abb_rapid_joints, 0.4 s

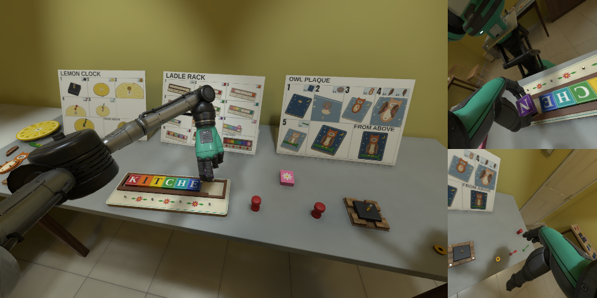R joints 115 90 -85 126 -114 101 -106, 421 -412 270, -1 0 -100, 69 -72 -1, 96, tips 15 -12 123, 21 106 124, 4 106 125, -13 107 122, -28 104 102. L joints 83 23 -72 53 102 -114 -127, 523 159 85, 0 -2 -100, 94 33 0, 40, tips 15 -20 124, 24 -74 125, 7 -74 125, -10 -42 56, -22 -41 51. Torso joints 233. Base. Head 11 32. Camera 149 18 494, 75 17 -63, 20 -98 -3
T_ROB_R: MoveAbsJ [115.2,90.3,-85.4,125.9,-114.0,100.5,-105.8], vmax, fine, tool0;
T_ROB_R: g_MoveTo 96.0;
T_ROB_R: Set_thumb [15.0,-12.0,123.1];
T_ROB_R: Set_index [21.1,105.7,124.2];
T_ROB_R: Set_middle [4.0,106.3,125.3];
T_ROB_R: Set_ring [-12.5,106.7,121.6];
T_ROB_R: Set_little [-28.1,104.4,102.2];
T_ROB_L: MoveAbsJ [82.7,23.1,-72.1,52.8,101.5,-114.3,-126.8], vmax, fine, tool0;
T_ROB_L: g_MoveTo 39.7;
T_ROB_L: Set_thumb [14.9,-19.5,124.2];
T_ROB_L: Set_index [23.8,-74.2,125.0];
T_ROB_L: Set_middle [6.7,-74.3,125.0];
T_ROB_L: Set_ring [-10.3,-41.8,56.2];
T_ROB_L: Set_little [-21.7,-41.0,51.2];
Set_torso [232.8];
Set_base [0.0,0.0,0.0];
Set_head [11.4,31.6];

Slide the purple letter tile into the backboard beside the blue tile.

T_ROB_R: MoveAbsJ [115.2,90.3,-85.3,125.9,-114.0,100.6,-105.8], vmax, fine, tool0;
T_ROB_R: Set_thumb [14.9,-12.0,123.1];
T_ROB_L: MoveAbsJ [86.8,17.3,-86.4,51.1,106.0,-111.5,-138.4], vmax, fine, tool0;
T_ROB_L: g_MoveTo 24.9;
T_ROB_L: Set_thumb [15.4,-30.4,122.3];
T_ROB_L: Set_index [22.8,-69.9,124.7];
T_ROB_L: Set_middle [6.5,-69.2,123.9];
T_ROB_L: Set_ring [-10.0,-41.7,56.3];
T_ROB_L: Set_little [-21.5,-41.5,51.1];
Set_head [11.5,31.5];
